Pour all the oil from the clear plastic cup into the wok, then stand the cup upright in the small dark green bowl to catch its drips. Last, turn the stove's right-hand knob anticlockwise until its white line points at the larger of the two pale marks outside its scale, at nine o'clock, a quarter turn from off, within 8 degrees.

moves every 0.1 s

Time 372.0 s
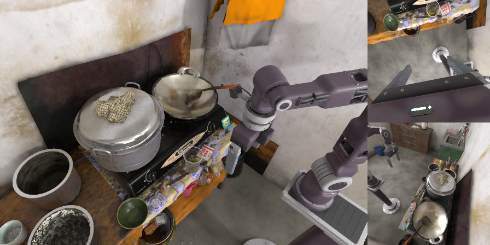C548 R544639335500600500571500571110e606573333

hold
R499503502
R498508504500500501500
R495517509501501503500
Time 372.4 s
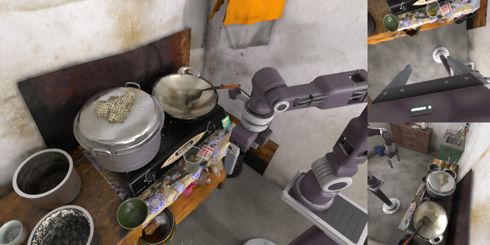C548 R543641337499600500571501570110e606573333

R491527514501501505500
R489535519501501506500
R487540522502501507500
R487543523502501508500
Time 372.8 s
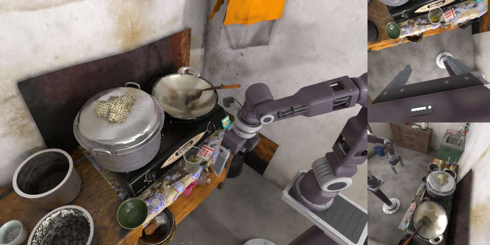C548 R538657345490599502572506569110e605574334

R487543524502501509500
R487543524503502509500
R488544524505502509500
R488544524506502509500
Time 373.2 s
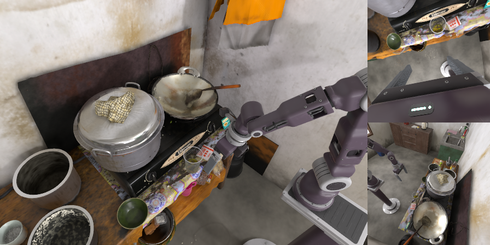C548 R533677356478597507572511568110e597575335

R488544525507503510500
R489544525509504510500
R490544521510504509500
R491537518511503509500e446529461
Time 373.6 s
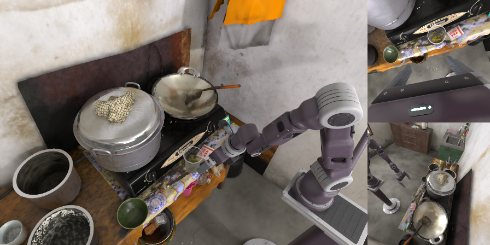C548 R529696365467592520574513566110e579581329

R493528518512503508500e454530470
R495525518513504506500e459531479
R495527517513504506500e458537481
R495530517514505506500e456545482
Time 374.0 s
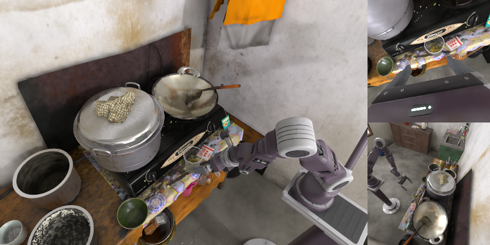C548 R526708373459582539577508563110e560595320

R496531517515505507500e457552485
R496529517515505507500e461555489
R497527516515504507500e466556494
R499526515515504507500e471555499
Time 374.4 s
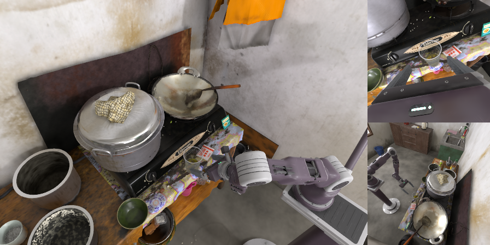C548 R525720380455567559581502559110e543619315

R500520512512503506500e480545502
R500514508508502504500e488531502
R500507504504501502500e494516501
hold
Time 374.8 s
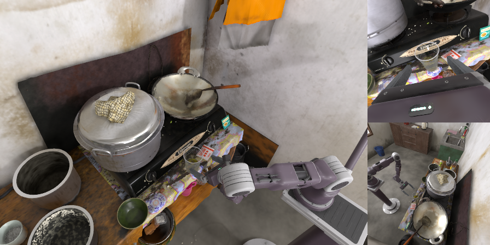C548 R525725383453557567582500557110e537634316

hold
R498504503501500501500e497505505
R495510507502500501500e494513511
R490518513504500503500e490523520
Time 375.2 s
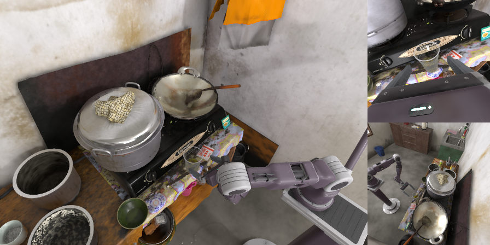C548 R523728386452555569582500557110e535636318

R486523518505500504495e489531528
R484523522505500504500e491532524
R483520523505499503486e494531517
R484516522504499503500
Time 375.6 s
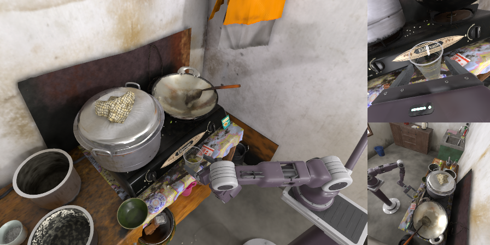C548 R516738395449546573582500557096e532650327

R484512522504500503496
R487508518
R491505512501499501500
R495502506
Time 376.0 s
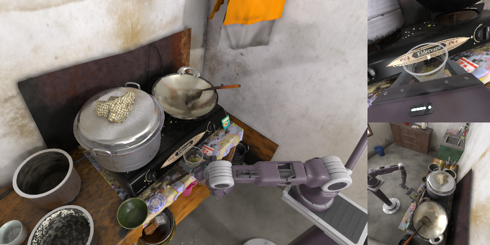C548 R511741402448542574582500557092e531656332

hold
R500500500500500500500
hold
R500500500500500500497
R500500500500500500496
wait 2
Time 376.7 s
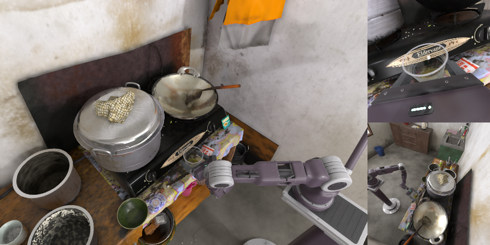C548 R511741402448542574582500557088e531657332

R500500500500500500497
hold
R500500500500500500497
hold
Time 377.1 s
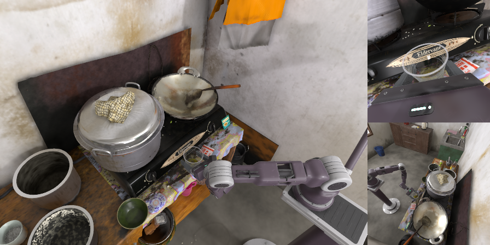C548 R511741402448542574582500557082e531657332

R500500500500500500497
hold
R500499500
R500495500
R500490501500500500497
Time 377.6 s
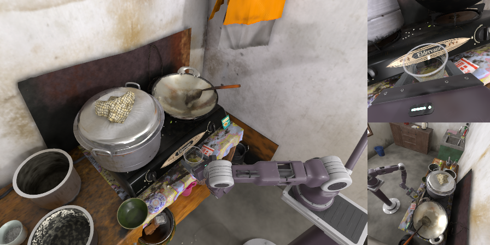C548 R511740402448542574582500557079e531656332

R499480502
R499470504
R500460505
R500453507
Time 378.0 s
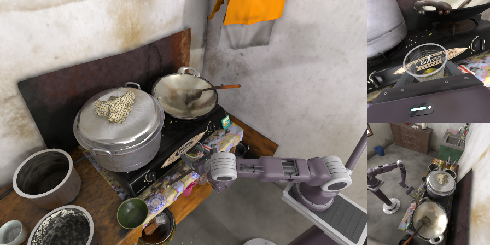C548 R511728404448543574582500558078e532644333

R499450507
R500450508
R501449508501499500500
R501449508
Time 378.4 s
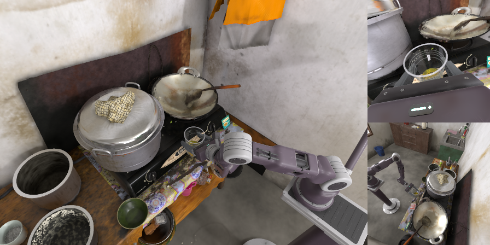C548 R511706407448543573581500558078e539621333

R501449509501499501500
R500450511500498501500
R500452515
R498454519501498500500
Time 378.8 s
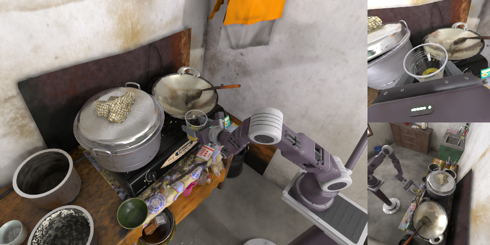C548 R512685412446543572580500560078e552601335

R494458527501498501500
R490466535501498501500
R487474540
R485481542
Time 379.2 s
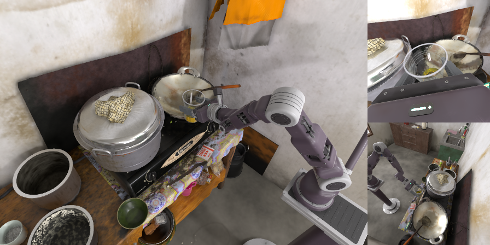C548 R508669426444543571578500562078e561594342

R486488538500499500500
R489492531
R492495521
R495498513
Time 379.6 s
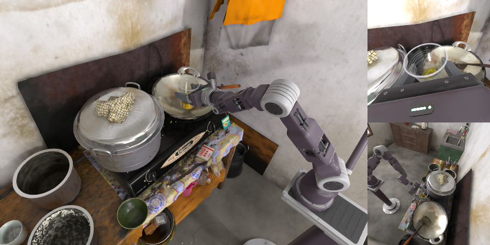C548 R503665440443543570578500563078e560596350

R497500506
hold
hold
hold
hold
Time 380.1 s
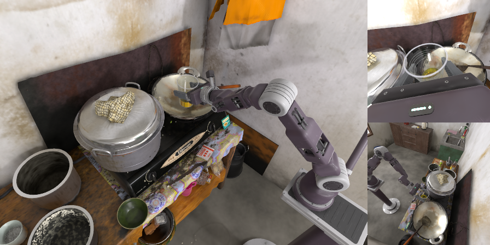C548 R502665441443543570578500563078e560596352

R498500503499500502500
R495500508497501504500
R490501516494503507500
R485502522492504509500
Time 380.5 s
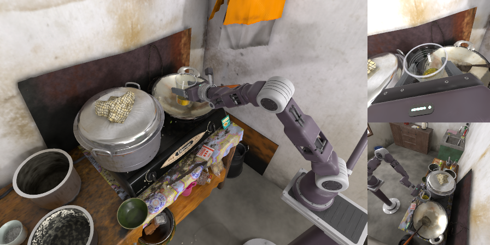C548 R499666446442543569579510560078e560598356

R482504527490505511500
R481505528489506513500
R482508527489506514500
R483511525488506513500
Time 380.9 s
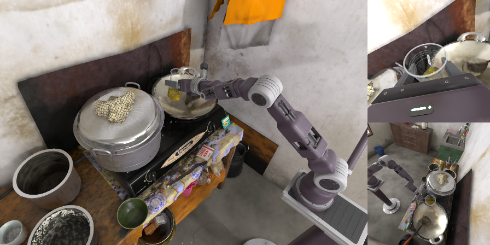C548 R491669458440542568580534550078e558605367

R484514523488506513500
R484516521488506513500
R485519520488506513500
R486520519488506513500
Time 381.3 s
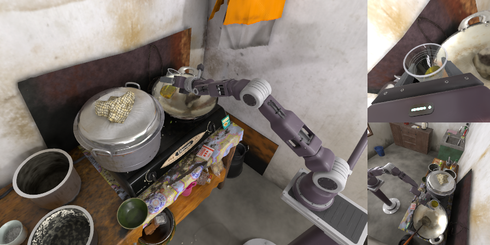C548 R485676467438543566575557534078e557616378

R487519517488506513500
R488518516488507513500
R491516512488507513500
R495514509488507513500
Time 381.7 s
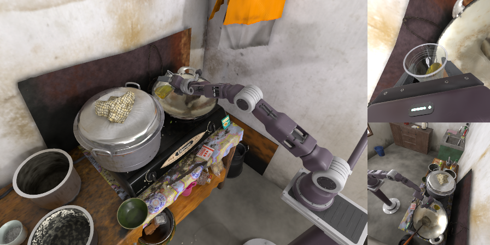C548 R480684474436542564565575515078e555627385

R498510506488507512500
R500508504489507511500
R501505504490507511500
R501503504490506510500
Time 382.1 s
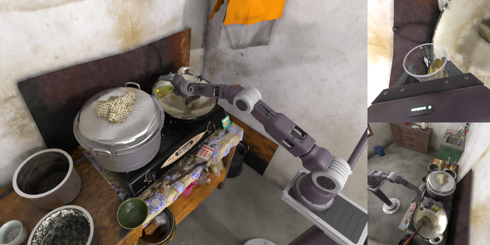C548 R480687476436542564551586496078e556632388

R502501503491506510500
R502500504492506509500
R503499505492506509500
R503499504491505509500
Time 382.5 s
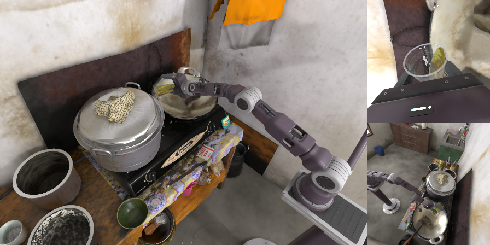C548 R481687477436541565538590480078e557633389

R503498504492505510500
R503498504492506510500
R504498505491506510500
R505498505491505510500
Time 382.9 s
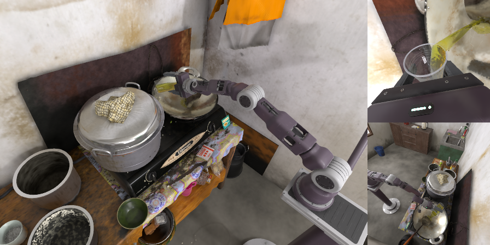C548 R483686479435540565522591466078e559632392

R505499504492505510500
R505498504492506510500
R505498505491506511500
R506498505490506512500
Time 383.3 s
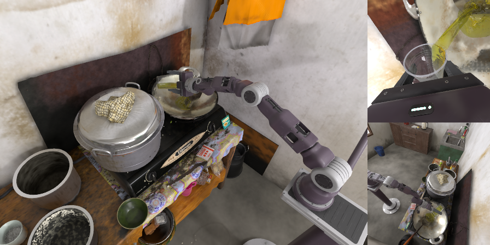C548 R485685481435537566503588453078e564632396

R506499504490506512500
R506498504490506512500
R507499505489506513497
R508499505489506513496
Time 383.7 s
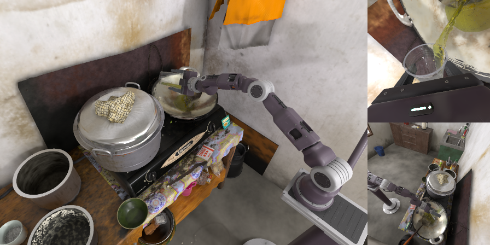C548 R488685483434535566482578440078e570632400

R508498504489506512508
R507498503490505511500
R505498503492504510500
R504499502494504508508
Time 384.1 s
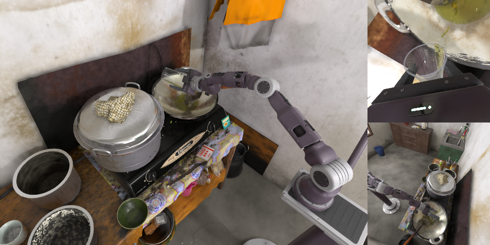C548 R491684484433534567465565432077e577633405

R503500501495503506500
R502499501496502505500
R502499501498501504500
R502500501498501503500
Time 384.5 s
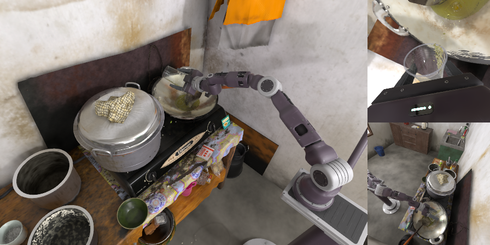C548 R492684485433532567459559430077e580634407

hold
R500500500
hold
hold
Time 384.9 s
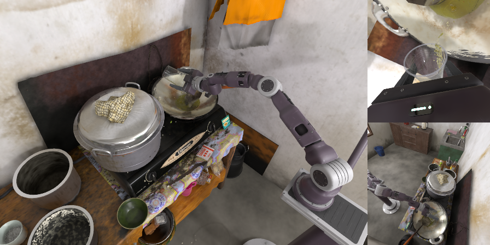C548 R492684485433532567458558430077e580634407

R500499499502499498500
R500498498504498496500
R501496497507497492500
R501494495510495488500
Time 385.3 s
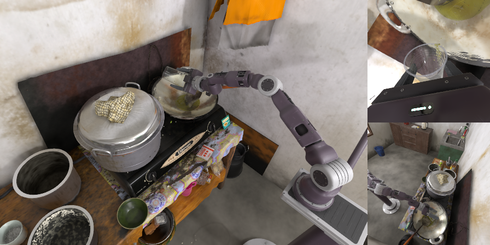C548 R492682484433533567467567434077e580632406

R501492493513492484500
R501490492517490480500
R501489491520488477500
R501488489522487474500
